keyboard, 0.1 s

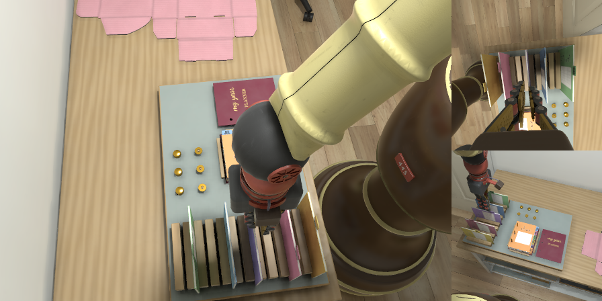R 65 610 156, 5 100 -4, -100 4 -8, 8. Base. Camera 1555, 1 91 42, 100 -1 0

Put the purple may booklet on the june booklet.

> f9 s2 q1
